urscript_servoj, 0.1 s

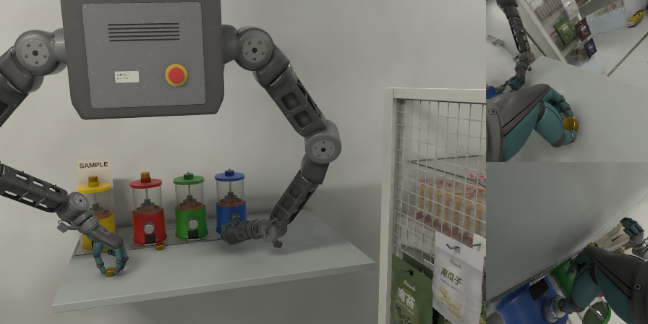R joints 10 43 -72 69 -141 -42 67, 417 -213 53, 98 17 5, -13 90 -42, 28, tips 9 16 124, 16 76 126, 6 44 74, -10 40 66. L joints 3 52 -60 99 77 -40 -80, 217 176 18, -1 0 -100, 18 98 0, 24, tips 15 -25 124, 24 -64 125, 7 -64 125, -10 -43 56. Torso joints 577. Base. Camera -1067 -79 572, 97 -12 -19, -13 -99 -3
servoj([0.1733, 0.7515, -1.2634, 1.2073, -2.4684, -0.7290, 1.1779]) # right
rq_move(179) # right
set_thumb([0.009, 0.016, 0.124]) # right
set_index([0.016, 0.076, 0.126]) # right
set_middle([0.006, 0.044, 0.074]) # right
set_ring([-0.010, 0.040, 0.066]) # right
servoj([0.0600, 0.8993, -1.0534, 1.7225, 1.3439, -0.6930, -1.4008]) # left
rq_move(190) # left
set_thumb([0.015, -0.025, 0.124]) # left
set_index([0.024, -0.064, 0.125]) # left
set_middle([0.007, -0.064, 0.125]) # left
set_ring([-0.010, -0.043, 0.056]) # left
set_torso([0.577])
set_base([0.000, 0.000, 0.0000])

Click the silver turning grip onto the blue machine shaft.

servoj([0.2120, 0.7405, -1.2739, 1.1875, -2.4820, -0.7214, 1.2093]) # right
rq_move(190) # right
set_thumb([0.021, 0.021, 0.125]) # right
set_middle([0.006, 0.043, 0.074]) # right
servoj([0.0704, 0.8961, -1.0493, 1.7151, 1.3506, -0.7009, -1.4068]) # left
rq_move(229) # left
set_thumb([0.017, -0.044, 0.119]) # left
set_index([0.023, -0.055, 0.122]) # left
set_middle([0.006, -0.056, 0.122]) # left
set_ring([-0.011, -0.043, 0.056]) # left
set_base([0.000, 0.000, 0.0001])
